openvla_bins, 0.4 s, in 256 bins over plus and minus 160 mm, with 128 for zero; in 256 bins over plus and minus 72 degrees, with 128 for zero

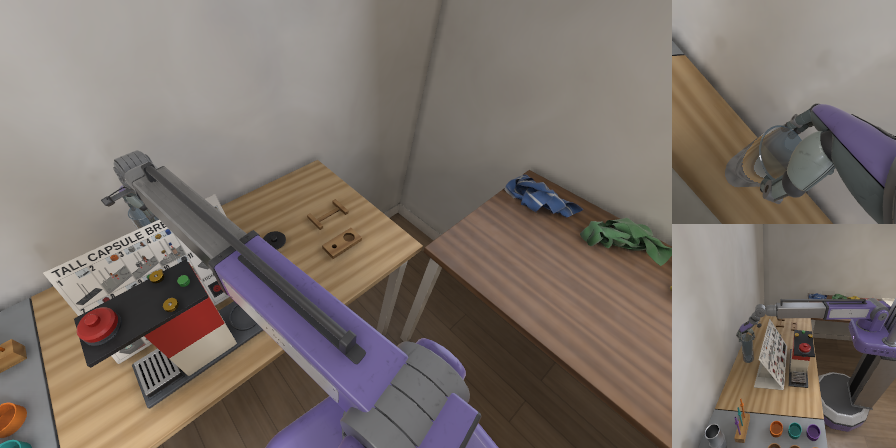R -568 -35 951, 4 68 73, -79 -43 44, 73, tips 16 4 122, 24 93 122, 6 91 123, -9 29 71, -17 31 61. Base. Camera 894, 0 -66 -75

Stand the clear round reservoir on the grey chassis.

129 113 108 128 128 128 159 128 128 128 128 128 128 128 128 128 128 128 125 128 128 127 128 128 128
